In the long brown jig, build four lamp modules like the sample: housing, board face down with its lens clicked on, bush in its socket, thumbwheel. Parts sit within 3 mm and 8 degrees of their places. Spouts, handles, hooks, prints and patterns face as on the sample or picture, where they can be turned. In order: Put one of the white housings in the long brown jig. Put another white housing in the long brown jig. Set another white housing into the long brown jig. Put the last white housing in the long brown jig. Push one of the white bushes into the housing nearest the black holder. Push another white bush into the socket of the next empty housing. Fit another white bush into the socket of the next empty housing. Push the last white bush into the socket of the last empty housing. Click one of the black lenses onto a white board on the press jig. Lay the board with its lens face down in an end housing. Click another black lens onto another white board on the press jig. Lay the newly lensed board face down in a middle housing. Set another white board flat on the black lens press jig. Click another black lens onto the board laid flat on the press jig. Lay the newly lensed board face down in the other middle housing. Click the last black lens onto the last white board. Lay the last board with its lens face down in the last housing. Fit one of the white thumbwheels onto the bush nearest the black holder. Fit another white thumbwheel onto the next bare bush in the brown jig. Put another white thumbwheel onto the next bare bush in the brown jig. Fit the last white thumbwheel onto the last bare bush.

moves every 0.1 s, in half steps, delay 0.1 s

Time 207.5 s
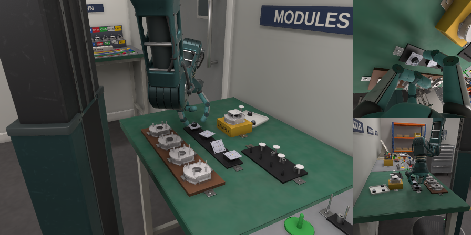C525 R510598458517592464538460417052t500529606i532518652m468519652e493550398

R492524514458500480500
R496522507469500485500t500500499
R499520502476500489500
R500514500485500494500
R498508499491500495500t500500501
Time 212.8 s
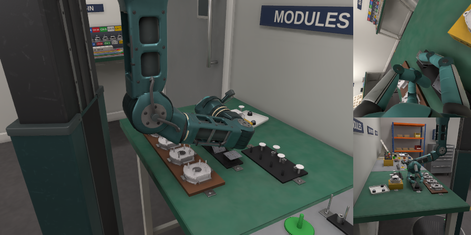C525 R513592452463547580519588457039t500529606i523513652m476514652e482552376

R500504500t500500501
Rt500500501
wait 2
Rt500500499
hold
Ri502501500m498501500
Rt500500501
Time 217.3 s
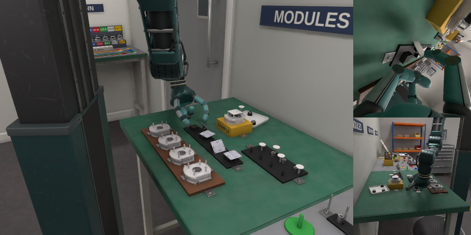C525 R512599454534556425523417448055t500530606i534519652m467519652e491539424

R500492500499498502500
R499482498501494502500t500500499
R495474495508486508500
R492472492515474514500
R489474487523458523500
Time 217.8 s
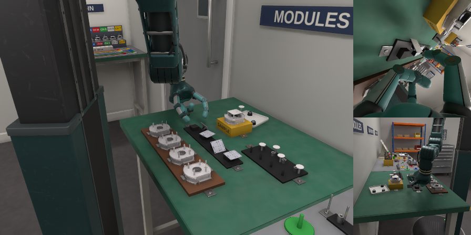C525 R512596454536559428528419448055t500530606i534519652m467519652e491541421

R486476484528444527500t500500501
R485480481531434523500
R483482479531426517500
R483484479529422508500t500500499
R483484479527420501500
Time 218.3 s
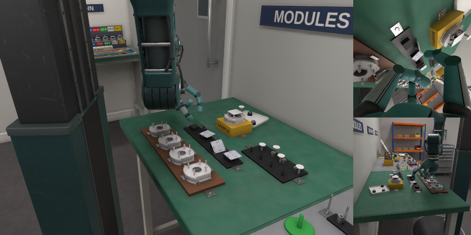C525 R508590451551582475572443460055t500530607i534519652m467519652e489550397

R483486481523424492500
R486490482520430487500t500500501
R491494487514448485500
R494496492510466488500
hold
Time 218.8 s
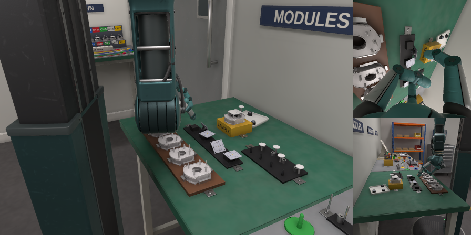C525 R505587447558578523581441496055t500530607i534519652m467519652e488552372

R498500499501496498500t500500499
R499500502500500500500
hold
hold
Rt500500501
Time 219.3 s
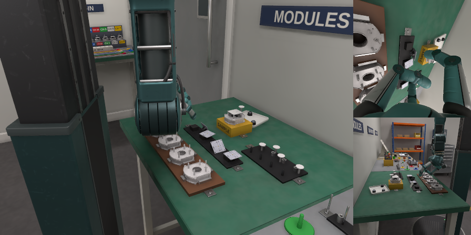C525 R504587447558577527580440499055t500530606i534519652m467519652e488552369

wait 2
Rt500500499
hold
R500500500500498500500
R502500501494488498500t500500501
R506500500487476496500
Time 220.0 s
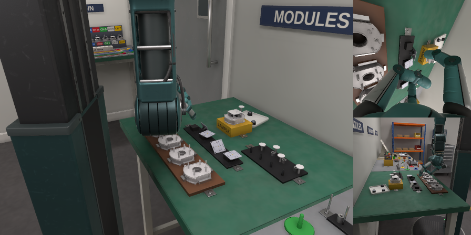C525 R504587447558577527580440499055t500530605i534519652m467519652e488552369

R512500501481458493500
R516500500479442488500
R519502499484432483500t500500499
R517502499489428480500
R517502499489426478500
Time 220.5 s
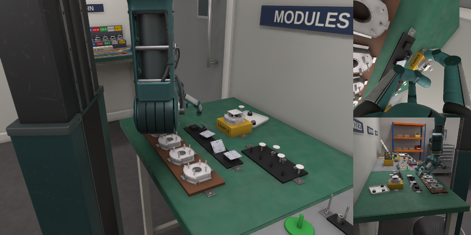C525 R507587448551576539566436539055t500530606i534519652m467519652e488552370

R516502500488428478500
R516502502486430477500t500500501
R514502502482430476500
R514502502480430476500
R514502502475430476500t500500499
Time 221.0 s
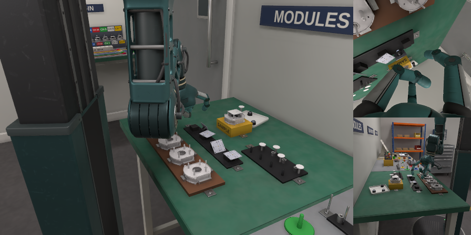C525 R511587449534574558514435575055t500530607i534519652m467519652e486551365

R513500504473432478500t500499499
R513500504471432479500t500500499
R513502506466434482500t500500501
R515502506463434483500
R515502506460434487500
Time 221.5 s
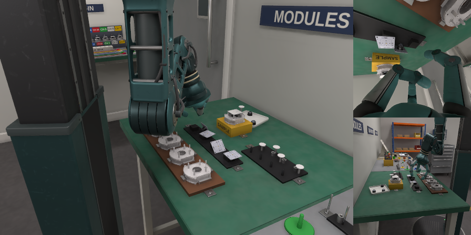C525 R515588449513584552454458578055t500530606i534519652m467519652e486552371

R515502504458434493500
R515502506455434498500t500500499
R517504507455432504500
R519504507459428511500
R519504507467424516500
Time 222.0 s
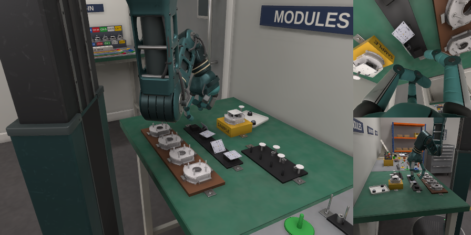C525 R518589450494598519412486546055t500530606i534519652m467519652e490552387

R519506505481418517500t500500501
R518508503493416519500
R516514500501422519500
R514518502503434518500t500500499
R510520501503456511500
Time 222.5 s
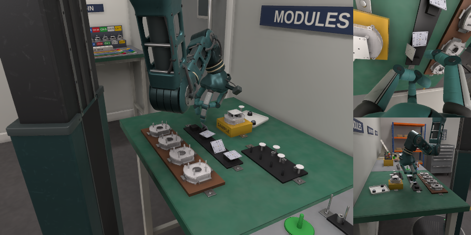C525 R523591451475597491406474480055t500530607i534519652m467519652e495550394

R506516502502476507500
R500510500
Rt500500501
hold
hold
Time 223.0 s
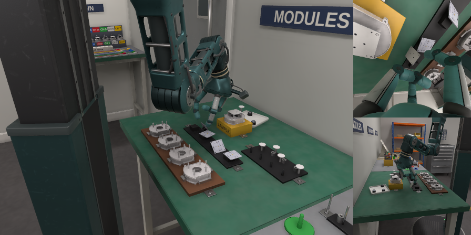C525 R524595451472595487414469459055t500530606i534519652m467519652e496550394

Rt500500499
hold
hold
R502504499t500500501
R502510499
R501516498
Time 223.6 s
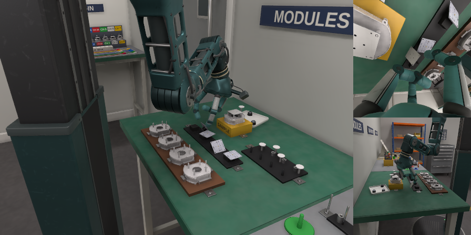C525 R524595451472595487414469460055t500530606i534519652m467519652e496550394

R500518500
R500516500t500500499
R500510500
R500504500
R500502500
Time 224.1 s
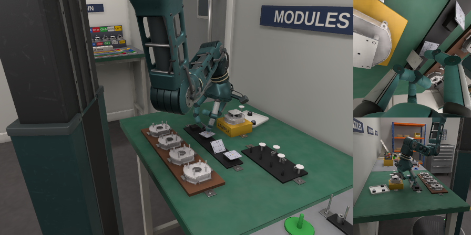C525 R524599451472595487414469460055t500530606i534519652m467519652e496550393

Rt500500501
hold
Ri498499501m502499501
Rt500500499
hold
Ri498499501m502499501
Rt500500501
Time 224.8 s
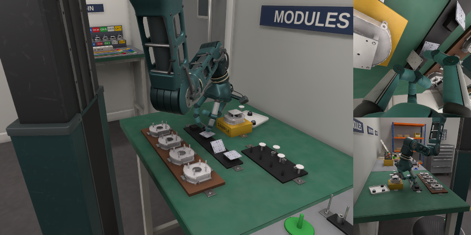C525 R524599451472595487414469460052t500530606i532519653m468518653e496550393

Ri498499500m503499500
Ri497498500m503498500
Rm503498500
Ri497498500m503498500
Ri497498500m503498500
Rm504498499
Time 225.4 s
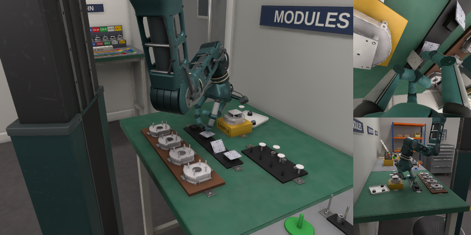C525 R524599451472595487414469460046t500530607i528516654m472516654e496550393

Ri497498500m504498499
Ri497498499m504498499
Ri496498499m504498499
hold
R500496500m504498499
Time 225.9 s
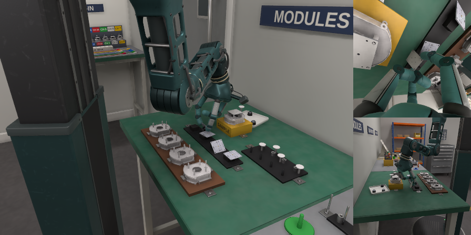C525 R524599451472595487414469460042t500530607i526515654m475514653e496550393

R500488500
R500472500
R500456500
R500444500
R500438500
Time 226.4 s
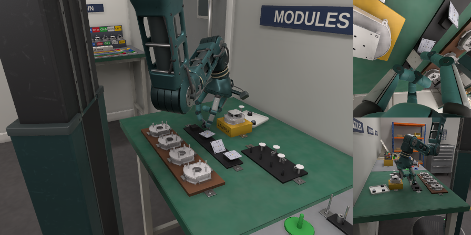C525 R524593451472595487414469460042t500530607i526515654m475514653e496550394

R500450500
R500466500
R500484500
hold
hold
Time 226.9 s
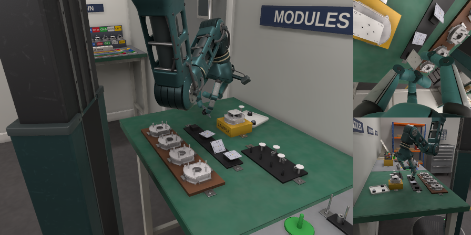C525 R524582451472595487414469460042t500530607i526515654m475514653e498549397

hold
B499500501
B490500510
B475499525
B460499540
B452498547
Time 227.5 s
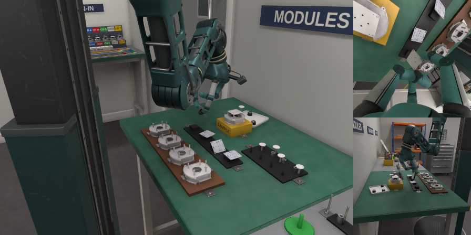C525 R519583452471595486416468457042t500530607i526515654m475514653e493549398

B452498546
B461499538
B478499521
hold
hold
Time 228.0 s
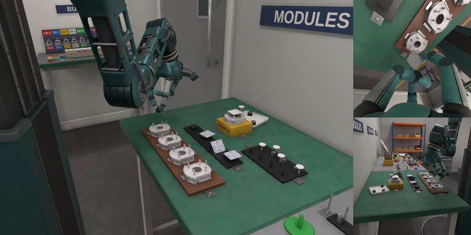C525 R485582457475595482422470446042t500530607i526515654m475514653e469549400

hold
hold
hold
hold
hold
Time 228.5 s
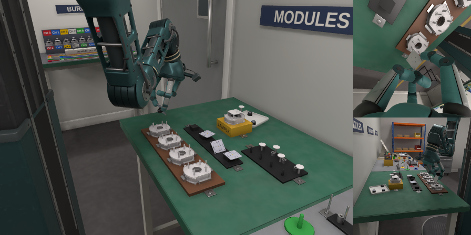C525 R486583457475595482422469445042t500530607i526515654m475514653e469549400

hold
hold
hold
R495496497504502491500
R493494492509502482500
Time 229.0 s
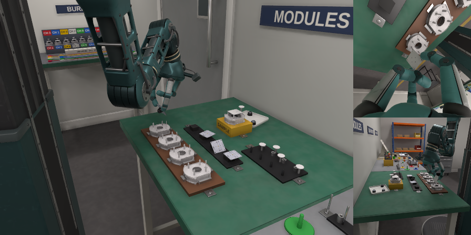C525 R486583457474595482422469445042t500530607i526515654m475514653e469549400

R489496486516504466500
R486496482524508449500
R482498478530508441500
R481502475531508440500
R483508476531508440500
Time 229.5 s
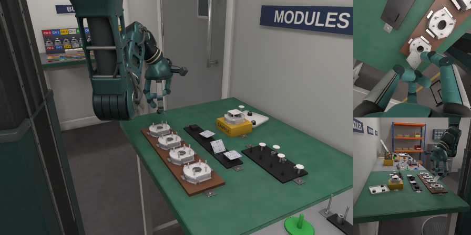C525 R484582454508600499415507448042t500530607i526515654m475514653e463552385

R484510477533508440500
R484514479536508439500
R484518479538506438500
R486526482534504448500
R488530488526504459500
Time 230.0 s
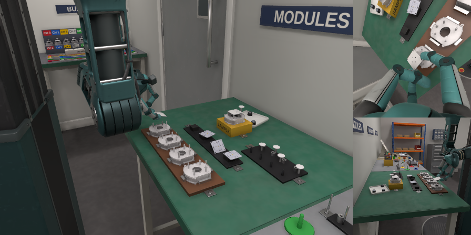C525 R481584448560576525433565465042t500530607i526515654m475514653e468552371

R492526494517502475500
R497520496508502488500
R501512498
hold
R500500500499500502500
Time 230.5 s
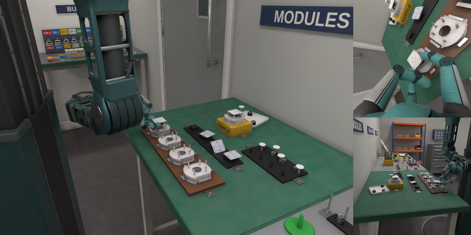C525 R479590447575557534449582476042t500530607i526515654m475514653e467552374

hold
hold
hold
hold
R500504500
R500506500498500499500
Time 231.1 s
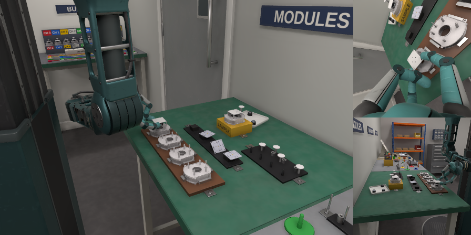C525 R479590447575557533448582476042t500530607i526515654m475514653e467552374

R502510501496500498500
R502510501497500496500
R499510502
R499508502
R500506500
